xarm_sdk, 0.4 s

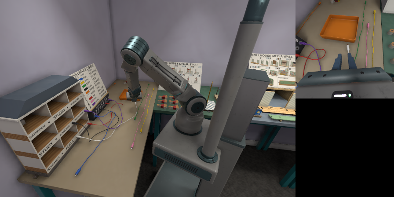R 530 -120 878, 44 -54 -72, -77 -63 0, 19. Base. Camera -57 652 1426, 45 -75 -49, -86 -52 2
arm.set_servo_cartesian([530.1, -119.5, 877.6, -180.0, -44.1, -50.7])
arm.set_gripper_position(144)
base.move(0.0, 0.0, 0.0)

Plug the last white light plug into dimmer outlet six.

arm.set_servo_cartesian([536.4, -133.5, 859.8, -179.8, -44.0, -63.7])
base.move(0.2, 0.0, 0.0)
